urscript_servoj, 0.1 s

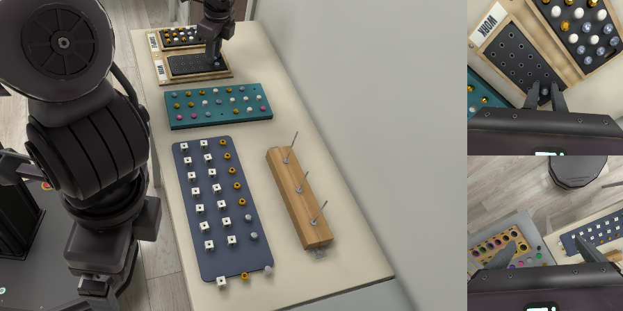R joints -20 126 25 119 -73 29 138, 405 -325 258, 0 0 -100, 0 100 0, 110. L joints 100 57 -125 101 -63 0 108, 451 316 33, 0 0 -100, 40 92 0, 21. Torso joints 731. Base. Camera 496 -490 693, 4 60 -80, 99 8 12
servoj([-0.3418, 2.1942, 0.4329, 2.0848, -1.2713, 0.5081, 2.4061]) # right
rq_move(0) # right
servoj([1.7380, 0.9995, -2.1823, 1.7542, -1.0925, 0.0066, 1.8883]) # left
rq_move(205) # left
set_torso([0.731])
set_base([0.000, 0.000, 0.0000])

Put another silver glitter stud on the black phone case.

servoj([-0.3405, 2.1931, 0.4324, 2.0859, -1.2719, 0.5077, 2.4062]) # right
servoj([1.7627, 1.0124, -2.1693, 1.7731, -1.1247, 0.0157, 1.8937]) # left
set_base([0.000, 0.000, -0.0002])
